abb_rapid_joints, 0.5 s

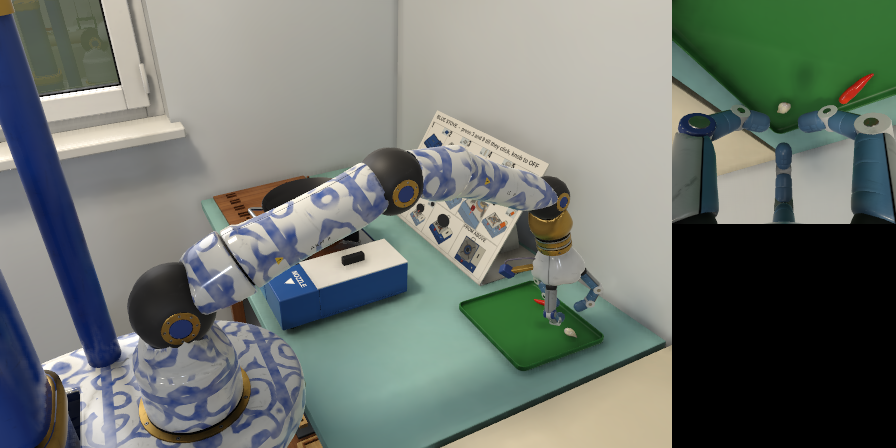R joints -2 66 0 49 -11 52 -21, 748 -15 60, 23 -14 -96, 87 48 13, 33, tips 0 -24 133, 21 12 132, -21 12 133. Torso joints 525. Base. Camera 55 -609 738, 32 81 -50, 92 -39 -5
MoveAbsJ [-1.7,66.3,0.3,48.8,-11.3,52.4,-20.5], vmax, fine, tool0;
g_MoveTo 32.6;
Set_thumb [0.0,-24.3,132.9];
Set_index [21.2,11.9,132.0];
Set_middle [-21.2,11.8,132.9];
Set_torso [524.7];
Set_base [0.0,0.0,0.0];

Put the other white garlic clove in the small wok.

MoveAbsJ [0.3,80.8,2.6,26.5,-9.4,63.3,-24.7], vmax, fine, tool0;
g_MoveTo 32.8;
Set_index [20.9,11.8,131.4];
Set_middle [-21.4,11.8,133.0];
Set_base [0.0,-0.1,0.0];
